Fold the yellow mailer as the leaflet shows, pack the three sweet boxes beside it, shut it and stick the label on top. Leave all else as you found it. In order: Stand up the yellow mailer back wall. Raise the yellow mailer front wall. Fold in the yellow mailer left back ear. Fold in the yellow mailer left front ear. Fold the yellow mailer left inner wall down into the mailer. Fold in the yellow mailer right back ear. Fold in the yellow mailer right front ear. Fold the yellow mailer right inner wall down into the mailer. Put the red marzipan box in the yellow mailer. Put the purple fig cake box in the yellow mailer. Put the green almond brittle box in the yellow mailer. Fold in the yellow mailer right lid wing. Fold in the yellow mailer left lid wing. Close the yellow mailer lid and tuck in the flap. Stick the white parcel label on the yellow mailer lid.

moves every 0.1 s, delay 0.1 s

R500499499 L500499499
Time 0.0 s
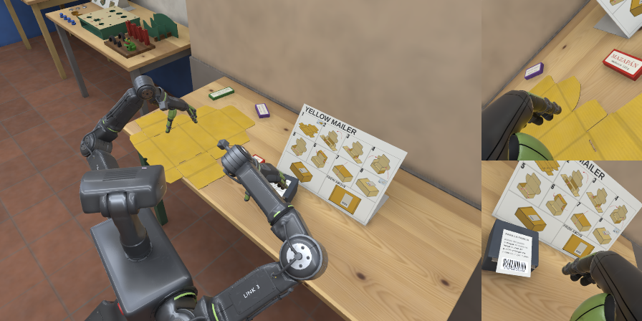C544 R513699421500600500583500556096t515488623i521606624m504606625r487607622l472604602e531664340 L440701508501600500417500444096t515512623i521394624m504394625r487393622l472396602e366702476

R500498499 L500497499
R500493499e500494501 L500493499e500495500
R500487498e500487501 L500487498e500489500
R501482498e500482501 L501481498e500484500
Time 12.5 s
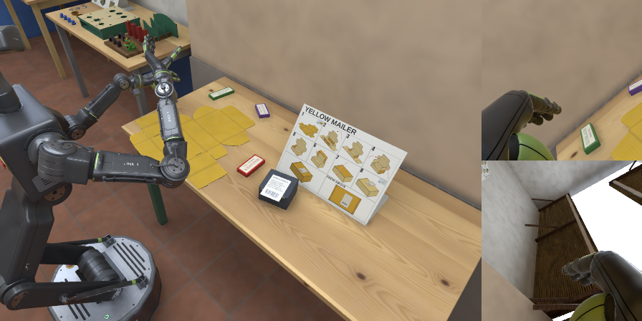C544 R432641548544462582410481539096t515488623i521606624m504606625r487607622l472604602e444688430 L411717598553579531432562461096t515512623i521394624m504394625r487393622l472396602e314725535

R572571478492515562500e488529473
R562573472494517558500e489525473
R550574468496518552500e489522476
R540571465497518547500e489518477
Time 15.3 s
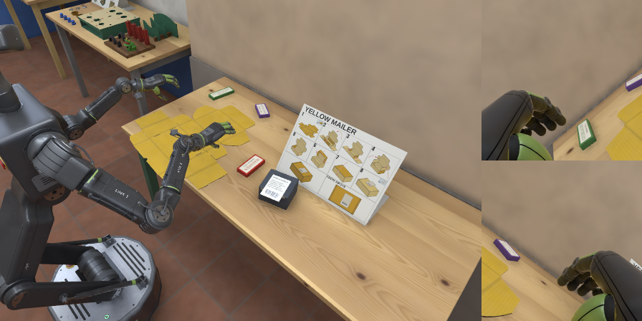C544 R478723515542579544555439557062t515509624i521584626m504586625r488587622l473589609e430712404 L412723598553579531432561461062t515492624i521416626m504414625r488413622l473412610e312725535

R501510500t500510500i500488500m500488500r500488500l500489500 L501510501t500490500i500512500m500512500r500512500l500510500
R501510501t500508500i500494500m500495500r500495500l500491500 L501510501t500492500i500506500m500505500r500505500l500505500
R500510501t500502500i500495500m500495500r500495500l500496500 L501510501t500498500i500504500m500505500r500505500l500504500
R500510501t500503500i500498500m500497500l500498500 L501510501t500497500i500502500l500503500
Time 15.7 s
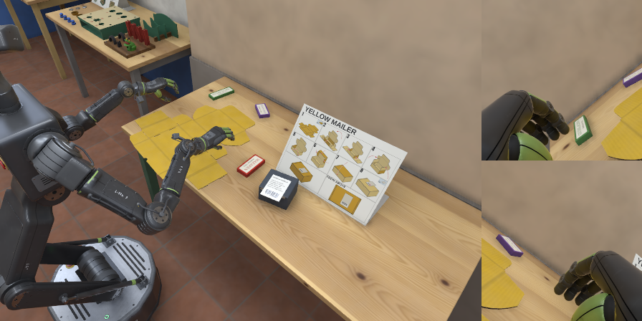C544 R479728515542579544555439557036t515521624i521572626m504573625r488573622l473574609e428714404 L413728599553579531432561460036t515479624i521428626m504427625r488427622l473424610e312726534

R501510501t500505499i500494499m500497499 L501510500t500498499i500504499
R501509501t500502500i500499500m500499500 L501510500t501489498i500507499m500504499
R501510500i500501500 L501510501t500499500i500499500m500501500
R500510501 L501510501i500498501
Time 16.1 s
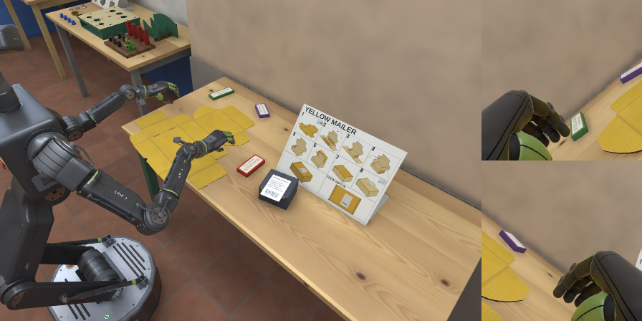C544 R480734516542579544555439557029t515525624i521568625m504570625r488571622l472573609e426717406 L414734599553579531432561460025t516472623i521434625m504431625r488429622l473427610e312726534

R500510501 L501509501
R500505500 L500505500i500499500m500499500
hold
hold
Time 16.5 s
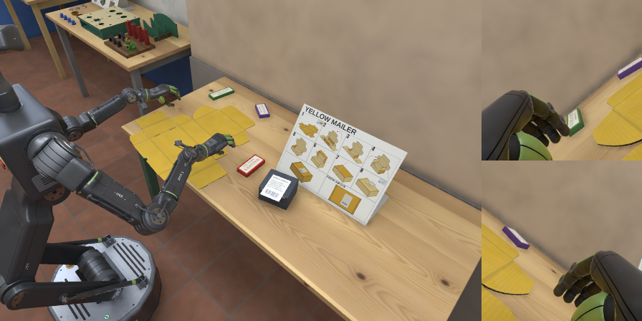C544 R480737516542579544555439557031t515524624i521570626m504570625r488571622l472573609e425718406 L414737600553579531432562460030t515476624i521430626m504431625r488429622l473427610e312726534

hold
R497508499 L497508501
R494517499 L494518502
R493521499e489510502 L492522502
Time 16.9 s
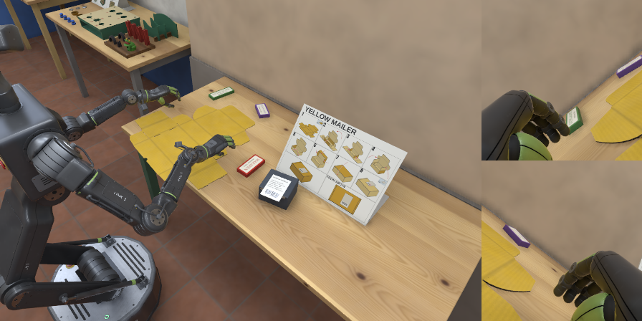C544 R479740516542579544555439557031t515524624i521570626m504570625r488571622l472573609e424719406 L414740600553579531432561460030t515476624i521430625m504430625r488429622l473427610e311726534

R494519499e490509502 L492519502
R495517499e490508503 L495517500
R497514498e492506503 L498514499500501500500
R499509498500501500500e495503502 L499507499
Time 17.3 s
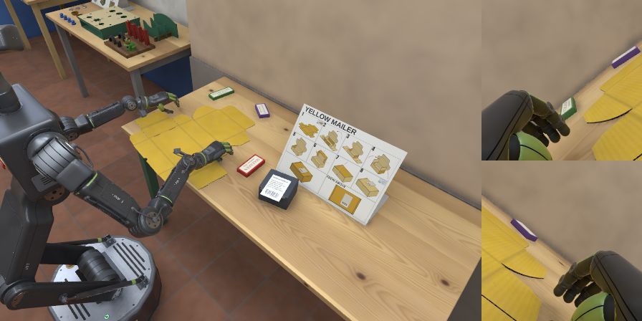C544 R477748515543579545554438557027t515528623i521570626m504570625r488571622l472573609e419723407 L411749600553579531432562461030t515476624i521430625m504430625r488429622l473427610e307726535

R500507499t500494501
Rt500492502
Rt500490502
Rt500488502
Rt500486502 L500499500
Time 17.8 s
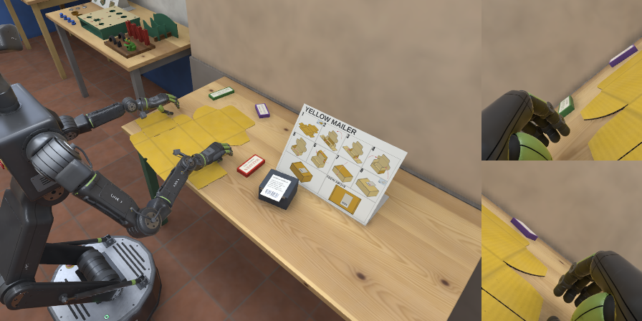C544 R477748515543579545555438556025t515531623i521570626m504570625r488571622l472573609e419723407 L411750600553579531432562461030t515476624i521430625m504430625r488429622l473427610e307726535

Rt500485503
Rt500484503 L500502500
Rt500483503 L500504500
Rt500482502 L500503499
Rt500481502 Lt500501500
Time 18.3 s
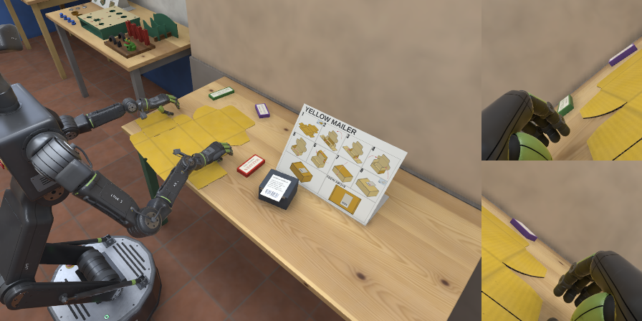C544 R477748516543578545555438556026t515529624i521570626m504570625r488571622l472573609e419723407 L411751600553579531432562461029t515474624i521430625m504430625r488429622l473427610e307726535

Rt500481502
Rt500480502 Lt500503501
Rt500479502
Rt500478502 Lt500504501
R498507498 L500501499
R493502498t500477501 L498500494
R485498498t500476501 L495500487t500505501
R478499496499499500500 L487500481500499500500
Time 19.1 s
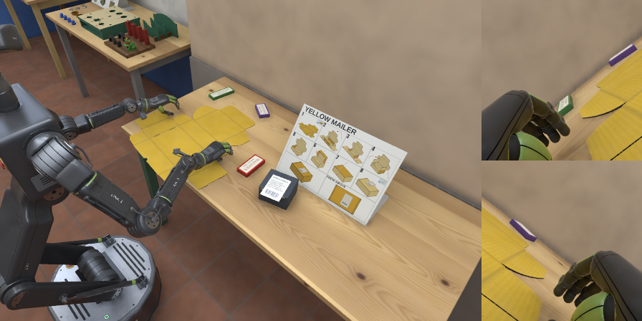C544 R477747516543578545555438556029t515526624i521570626m504570625r488571622l472573609e419723407 L411751600553579531432562461029t515474624i521430625m504430625r488429622l473427610e307727534

R476501494500498500500t502482500 L480500480500497500500
R478503493500497501500t502485500 L477500484500497500500t501506500
R481504494t503487500 L478501487500497500500
R484505495499498500500t503490501 L480501489
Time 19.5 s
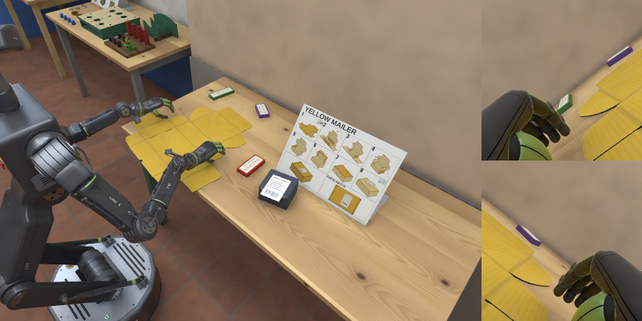C544 R467746513542578546553438558038t513517625i521570626m504570625r488571622l472573609e416725402 L402751591552579533433562459031t514476624i521430625m504430625r488429622l473427610e300734523

R485504495499498500500t504491501 L482502490499498500500
R486504495500498501500t504492501 L483502491499498500500t502505501
R487504495500498501500t505492501 L484501491
R487504495t505493501 L485501492500498500500
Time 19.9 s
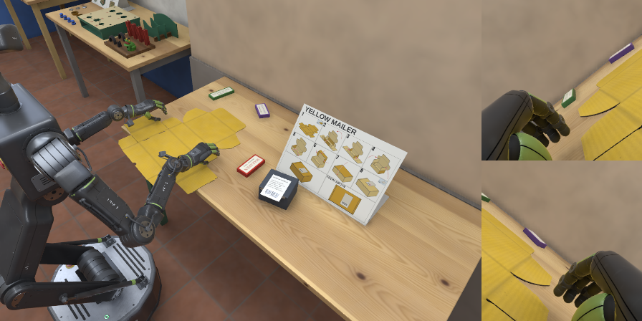C544 R463746512541578547552438559037t513519625i521570626m504570625r488571622l472573609e414725399 L396751588552579534434562457030t514476624i521430625m504430625r488429622l473427610e296736518

R488503496500499501500t505493501 L487502493t503506501
R490503497500498501500t505493501 L489502493
R492502498t506494501 L491501495499499500500
R499500501t506494500 L497499501
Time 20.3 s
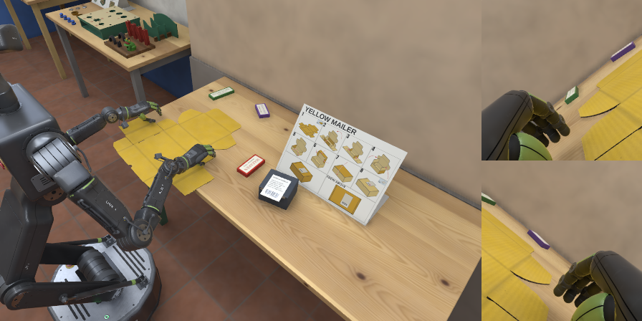C544 R459746510540578547550438560035t514521625i521570626m504570625r488571622l472573609e413725396 L390751585551578535435562456031t514476624i521430625m504430625r488429622l473427610e291737514

R506495504t506495500 L503495507t503506501
R507485505e514492504 L504485508
R502476504t501505500i500495500m500495500r500495500l500496500e516489501 L503477506499499500500t501507500i500493500m500493500r500493500l500493500
R484477497498500501500t497507499 L502481503494497499500t499512500i500484500m500484500r500487500l500485500e510499504
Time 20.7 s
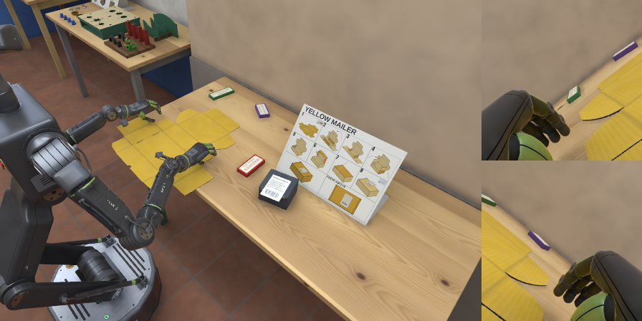C544 R460744511539579547550439561039t519516625i521570626m504570625r488571622l472573609e416723397 L391748587551579534435561455036t517481625i521430625m504430625r488429622l473427610e292737515

R466482490496500503500t496508499i500494500m500495500r500495500l500495500 L503489501487494497500t498510499r500487500e511498504
R457487488496499504500t497507499i500494500m500495500r500494500l500495500 L503493501484492497500m500491500r500491500e513498504
R457490490496499503500t499505500i500494500m500495500r500495500l500494500 L503494502484492497500e513498504
R457495492495499503500t500504500i500494500m500495500r500494500l500494500 L504495503484492497500e512497506
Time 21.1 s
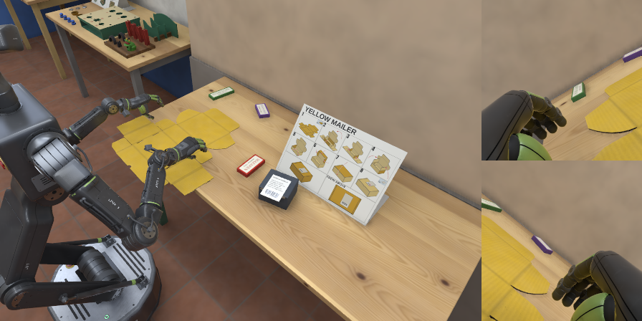C544 R448736508536582544552443563025t515524624i521563626m504564625r488565622l472567610e418721394 L392743588551582525441555441062t516492624i521415626m504415625r487416622l472412610e297736517

R455499494495499504500t500504500i500494500m500495500r500494500l500494500 L504495504484492497500e511496508
R456503495495500504500t500505500i500494500m500495500r500494500l500494500 L503495503484493497500e510496510
R455505496495500503500t500505500i500494500m500494500r500494500l500494500 L503494503484493497500e509495511
R455506496496499503500t500505500i500494500m500494500r500494500l500494500 L503494503484493497500e508494513
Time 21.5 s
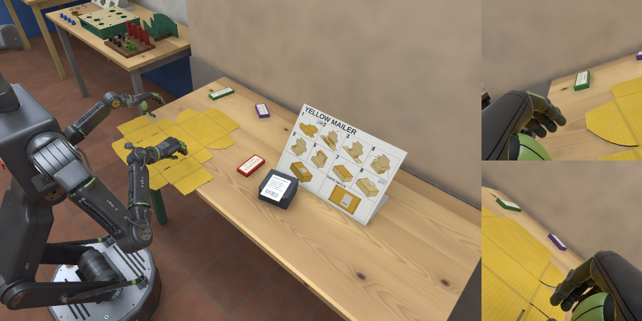C544 R427736505531587538555451568011t515530624i521555626m504557626r488556622l472558610e411727397 L395741589553584509453538420063t515492624i521414625m504414625r487414622l473412610e303734521

R459506496496499503500t500505500m500494500 L504495503485493498500e507493513
R474504498t500505500 L502497502491495499500e504496508
R491501499499500501500t500505500
Rt500505500 L500499499
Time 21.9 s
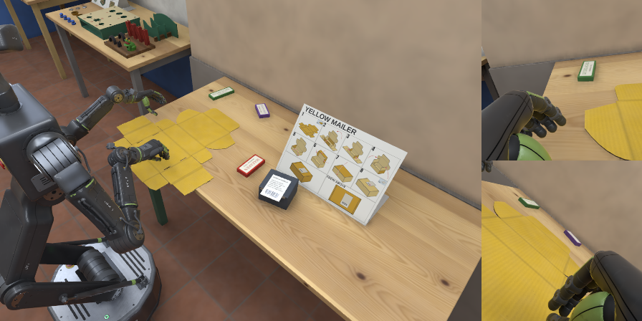C544 R413738504528590534556456570001t515535624i521551626m504551626r488551622l472554610e405730399 L396739590555584499461525411063t515492624i521414625m504414625r487414622l473412610e305732525

Rt499505500
Rt500506500
Rt501510496i499494497m500497498
Rt502518493i499490496m500495498
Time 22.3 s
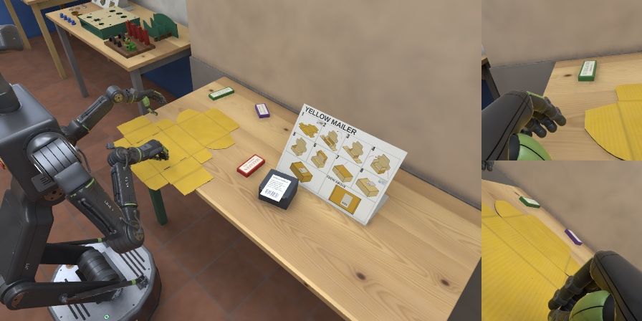C544 R413738504527590534556457571000t515540625i521551626m504550626r488551622l472553610e405730399 L397739590555584499461525411063t515492624i521414625m504414625r487414622l473412610e305732525

Rt502520491i499488495m500495497
Rt502518492
Rt501508497i499494498m500499499
Rt500500499i500498499m500501500
Rt500499499
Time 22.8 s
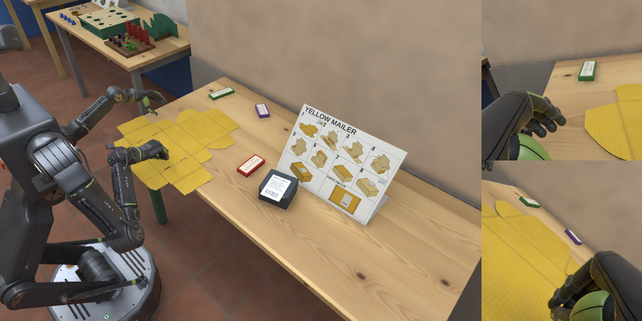C544 R413738504527590534556457571000t514544623i521552626m504549625r488551622l472553610e405730399 L396739590555584499461525411063t515492624i521414625m504414625r487414622l473412610e305732525

R490501499499500501500 L500498500496499499500e501498504
R472504497497500502500 L502497502489496498500e503495510
R458506496496499503500 L504496504485493497500e505492514
R455507496496499504500t501502500 L504496505484492497500e505491515
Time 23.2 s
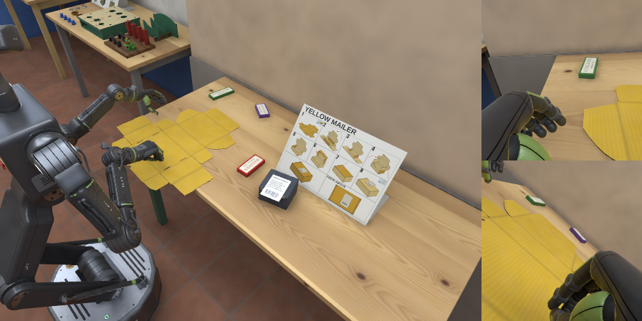C544 R405740503525592531557460572000t514541623i522551625m504549624r488551622l472553610e402732400 L397739590557582492465515407063t515492624i521414625m504414625r487414622l473412610e306731527

R456507496496499504500 L503497505484493497500e507492512
R456507496495500503500t501503500 L504497504484493497500e512493507
R467505497496500502500 L505497504484492497500e512493507
R485502498 L504498504484493497500e507492510
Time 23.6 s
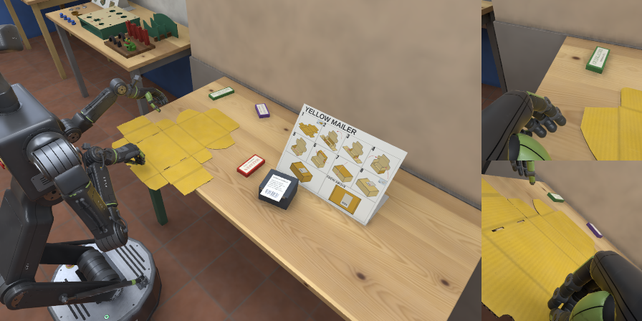C544 R386743501520595525558468575000t515541624i522551625m504549624r488551622l472553610e389737405 L400738592562576480477493403063t515492624i521414625m504414625r487414622l473412610e309728532

L503499505484493497500e506492511
R500499499i499497499 L504498506484492498500e510492508
L504499505484492498500e510492507
L504499504485493497500e505491510
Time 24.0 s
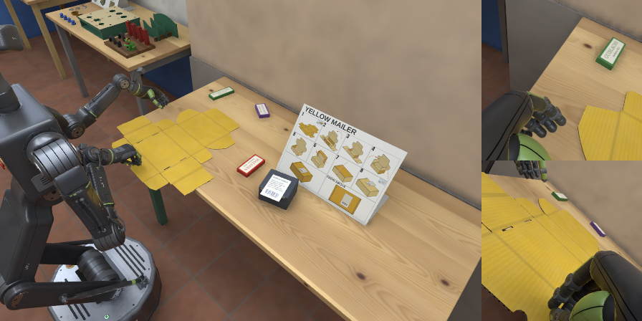C544 R384744501520595524558469575000t515542624i522551626m504550625r488551622l472553610e387738405 L402737594569566470488470405063t515492624i521414625m504414625r487414622l473412610e313724536

L502499505485493497500e504491510
L502500506484493497500e508492507
L503500506484493497500
L503500505484493498500
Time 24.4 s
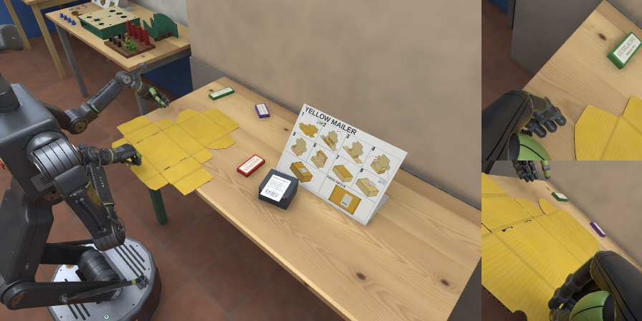C544 R384744501519595524558469575000t515542624i521551626m504550625r488551622l472553610e387738405 L403738597575555463496448415063t515492624i521414625m504414625r487414622l473412610e316721539

L503500505484492498500e503490509
L503500506484492497500e501490511
L501501507484493497500
L501501506484493497500
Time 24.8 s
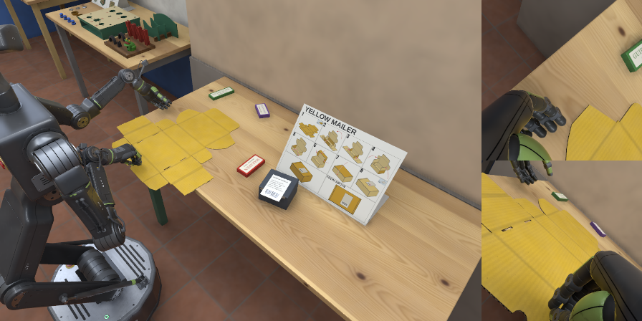C544 R384744501519595524558469575000t515542624i521551626m504550625r488551622l472553610e387738405 L405738600582542461503428430063t515492624i521414625m504414625r487414622l473412610e319717543

L502501506485492498500
L503502506485492498500
L502501507484493497500
L501502508484493497500
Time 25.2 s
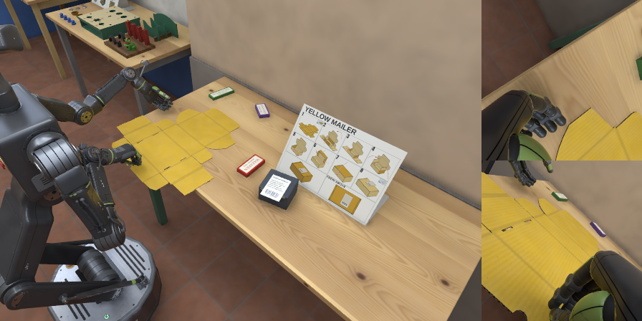C544 R384744501519595524558469575000t515542624i521551626m504550625r488551622l472553610e387738405 L406739603588529462507413450063t515492624i521414625m504414625r487414622l473412610e323713545

L501502508484492497500
L501502507484492497500
L501501505488494498500
hold
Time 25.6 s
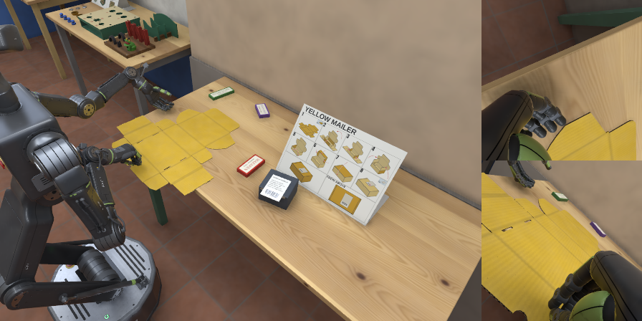C544 R384744501519595524558469575000t515542624i521551626m504550625r488551622l472553610e387738405 L407740607593515467507404474063t515492624i521414625m504414625r487414622l473412610e326707548

hold
hold
R499507502500501501500 L503500501500501500500
R498515504500502501500 L506499503500502500500
